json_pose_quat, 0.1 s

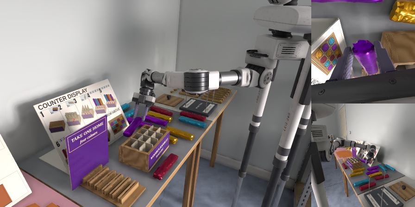R 791 -22 91, 21 42 -88, -95 28 -9, 39. Base. Camera 698 1018 633, 1 -91 -40, -100 -2 3
{"arm": {"position": [0.791, -0.022, 0.091], "rotation": [0.218, -0.588, 0.771, 0.109], "gripper": 0.039}, "base": [0.000, 0.000, 0.000]}

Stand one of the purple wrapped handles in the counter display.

{"arm": {"position": [0.813, -0.019, 0.148], "rotation": [0.232, -0.633, 0.737, 0.044], "gripper": 0.035}}
